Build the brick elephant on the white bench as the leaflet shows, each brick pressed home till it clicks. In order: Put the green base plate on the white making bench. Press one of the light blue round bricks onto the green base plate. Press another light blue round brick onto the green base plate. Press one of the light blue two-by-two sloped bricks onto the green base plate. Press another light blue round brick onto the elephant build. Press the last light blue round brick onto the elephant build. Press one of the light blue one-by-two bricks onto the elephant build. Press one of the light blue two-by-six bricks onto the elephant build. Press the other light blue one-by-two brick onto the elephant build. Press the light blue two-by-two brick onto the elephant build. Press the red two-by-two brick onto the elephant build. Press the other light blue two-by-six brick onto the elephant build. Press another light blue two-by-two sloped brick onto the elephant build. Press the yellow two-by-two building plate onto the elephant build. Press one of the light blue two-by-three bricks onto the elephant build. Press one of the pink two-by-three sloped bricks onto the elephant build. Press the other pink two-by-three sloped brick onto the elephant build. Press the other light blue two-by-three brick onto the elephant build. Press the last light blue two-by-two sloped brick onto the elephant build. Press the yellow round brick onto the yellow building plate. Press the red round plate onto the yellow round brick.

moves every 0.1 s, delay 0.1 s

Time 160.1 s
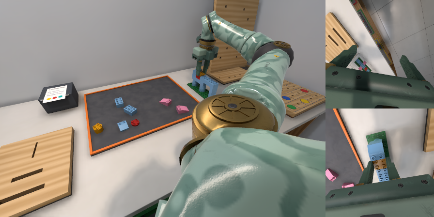C539 R548577412499600501590501544031e576534346 L415542226500600500472500404110e428497156 E427539

Re500502500
hold
hold
R501501500500500500527
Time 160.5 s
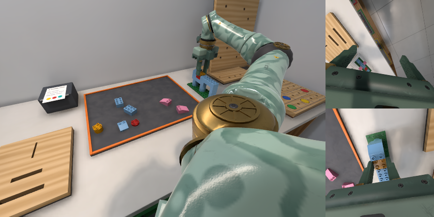C539 R548576412499600501590501544031e576535346 L415542226500600500472500404110e428496156 E427539

hold
hold
hold
R500493500
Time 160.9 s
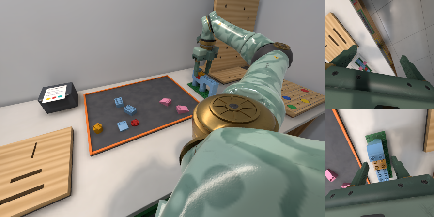C539 R548577412499600501590501544058e576535345 L415542226500600500472500404110e428496156 E427539

R500482500
R494473496500498500500
R485469490500495499500
R473475483500494499500
